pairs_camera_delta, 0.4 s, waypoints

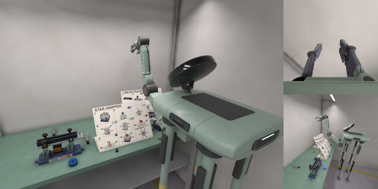R -56 -393 1345, -28 -1 96, -62 -76 -19, 53. Base. Camera 1580, 3 -94 -33

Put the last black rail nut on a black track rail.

position x=+47 y=+23 z=+60 rotation rx=+2.2 ry=+4.9 rz=-23.6 | base forward=+0 left=+0 turn_left=+0.0
